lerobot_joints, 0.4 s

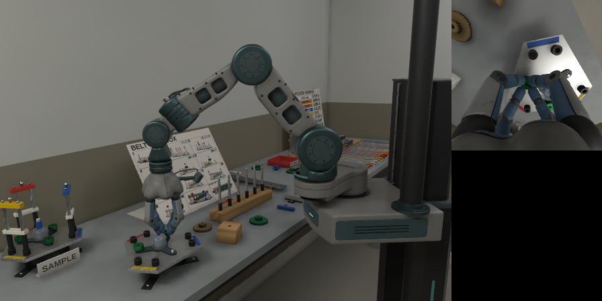R joints -46 46 30 100 0 49 -53, 579 122 89, 0 0 -100, 60 80 0, 16, tips 0 -18 157, 17 0 157, 0 17 157, -17 0 156. Torso joints 589. Base. Camera 401 1010 492, 1 -98 -22, -100 0 -4
{"j1.pos": -45.9, "j2.pos": 45.5, "j3.pos": 30.1, "j4.pos": 100.5, "j5.pos": -0.1, "j6.pos": 49.3, "j7.pos": -53.1, "grip.pos": 10, "thumb_x.pos": 0.0, "thumb_y.pos": -17.6, "thumb_z.pos": 157.1, "index_x.pos": 17.1, "index_y.pos": 0.0, "index_z.pos": 156.6, "middle_x.pos": 0.0, "middle_y.pos": 17.0, "middle_z.pos": 156.6, "ring_x.pos": -16.8, "ring_y.pos": 0.0, "ring_z.pos": 156.2, "t1.pos": 588.8, "forward.pos": 0.0, "left.pos": 0.0, "turn_left.pos": 0.0}

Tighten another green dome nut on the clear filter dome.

{"j1.pos": -51.3, "j2.pos": 52.6, "j3.pos": 33.0, "j4.pos": 96.7, "j5.pos": -0.1, "j6.pos": 50.3, "j7.pos": -0.9, "grip.pos": 0, "thumb_x.pos": 0.0, "thumb_y.pos": -13.7, "thumb_z.pos": 155.6, "index_x.pos": 11.5, "index_y.pos": 0.0, "index_z.pos": 154.3, "middle_x.pos": 0.0, "middle_y.pos": 11.2, "middle_z.pos": 154.2, "ring_x.pos": -11.7, "ring_y.pos": 0.0, "ring_z.pos": 154.4, "t1.pos": 588.4, "forward.pos": 0.0, "left.pos": 0.0, "turn_left.pos": 0.0}
